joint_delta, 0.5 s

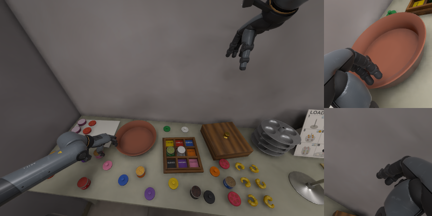R joints 85 70 -40 89 -103 96 -145, 577 -187 578, 0 0 -100, 100 0 0, 96, tips 17 -13 122, 29 106 123, 6 107 125, -18 107 121. L joints -25 70 -8 123 57 -36 1, 423 358 104, 0 0 -100, -89 45 0, 61, tips 17 -8 124, 27 -85 124, 6 -86 124, -13 -40 66. Torso joints 813. Base. Camera 133 12 724, 73 10 -67, 14 -99 0

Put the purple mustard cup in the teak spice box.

R501500500500500500500500 L414571622362853537177501t500500500i500500500m500500500r500500500
